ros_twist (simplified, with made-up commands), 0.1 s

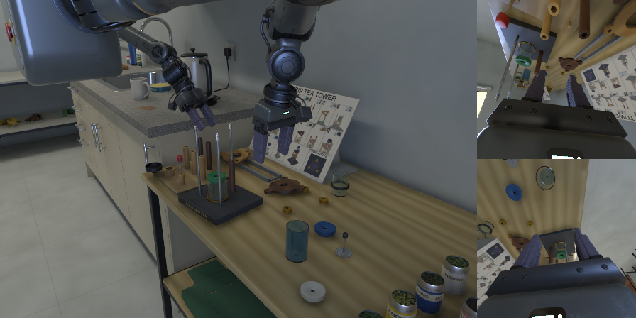R 351 -274 1005, -2 18 -98, -100 -9 0, 64. L 415 156 956, 19 -64 -75, 96 29 0, 43. Base. Camera -133 -895 1312, 50 78 -38, 84 -55 -2

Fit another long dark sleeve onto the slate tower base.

right_twist: {linear: {x: 0.000, y: 0.000, z: 0.000}, angular: {x: 0.00, y: 0.00, z: 0.00}}
right_gripper: {position: 0.064}
left_twist: {linear: {x: -0.013, y: 0.115, z: 0.015}, angular: {x: 0.00, y: 0.00, z: 0.70}}
left_gripper: {position: 0.043}
cmd_vel: {linear: {x: 0.000, y: 0.000}, angular: {z: 0.00}}
